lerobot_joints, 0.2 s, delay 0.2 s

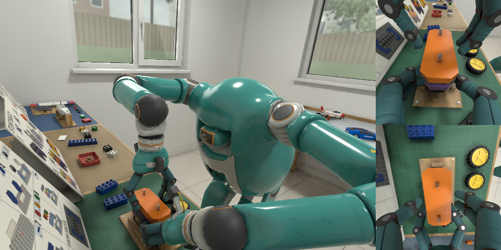R joints 124 23 -78 77 99 -89 -99, 475 108 899, 0 0 -100, -100 0 0, 62, tips 0 -40 145, 12 39 146, -12 39 146. L joints 74 83 -59 106 -41 48 -166, 476 155 856, 0 -82 -58, -100 1 -1, 45, tips 0 32 145, 12 -31 146, -12 -30 146. Torso joints 388. Base. Camera 710 515 1255, -61 -73 -31, -78 63 6
{"right_j1.pos": 123.7, "right_j2.pos": 22.6, "right_j3.pos": -78.5, "right_j4.pos": 77.4, "right_j5.pos": 98.6, "right_j6.pos": -88.8, "right_j7.pos": -98.6, "right_grip.pos": 49, "right_thumb_x.pos": 0.0, "right_thumb_y.pos": -40.4, "right_thumb_z.pos": 145.3, "right_index_x.pos": 11.5, "right_index_y.pos": 38.9, "right_index_z.pos": 146.4, "right_middle_x.pos": -11.5, "right_middle_y.pos": 39.0, "right_middle_z.pos": 146.4, "left_j1.pos": 74.1, "left_j2.pos": 83.2, "left_j3.pos": -59.4, "left_j4.pos": 106.4, "left_j5.pos": -41.3, "left_j6.pos": 48.2, "left_j7.pos": -165.9, "left_grip.pos": 36, "left_thumb_x.pos": 0.0, "left_thumb_y.pos": 32.0, "left_thumb_z.pos": 144.7, "left_index_x.pos": 11.5, "left_index_y.pos": -30.6, "left_index_z.pos": 146.2, "left_middle_x.pos": -11.5, "left_middle_y.pos": -30.4, "left_middle_z.pos": 146.0, "t1.pos": 388.1, "forward.pos": 0.0, "left.pos": 0.0, "turn_left.pos": 0.0}

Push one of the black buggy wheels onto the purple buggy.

{"right_j1.pos": 127.2, "right_j2.pos": 25.6, "right_j3.pos": -76.4, "right_j4.pos": 85.8, "right_j5.pos": 102.3, "right_j6.pos": -90.7, "right_j7.pos": -92.0, "right_grip.pos": 50, "right_thumb_x.pos": 0.0, "right_thumb_y.pos": -40.7, "right_thumb_z.pos": 145.3, "right_index_x.pos": 11.5, "right_index_y.pos": 39.3, "right_index_z.pos": 146.5, "right_middle_x.pos": -11.5, "right_middle_y.pos": 39.3, "right_middle_z.pos": 146.5, "left_j1.pos": 73.9, "left_j2.pos": 82.9, "left_j3.pos": -59.7, "left_j4.pos": 106.1, "left_j5.pos": -41.6, "left_j6.pos": 48.1, "left_j7.pos": -165.9, "left_grip.pos": 24, "left_thumb_x.pos": 0.0, "left_thumb_y.pos": -0.6, "left_thumb_z.pos": 132.7, "left_index_x.pos": 11.5, "left_index_y.pos": -5.5, "left_index_z.pos": 138.4, "left_middle_x.pos": -11.5, "left_middle_y.pos": -5.5, "left_middle_z.pos": 138.3, "t1.pos": 388.1, "forward.pos": 0.0, "left.pos": -0.1, "turn_left.pos": 0.0}
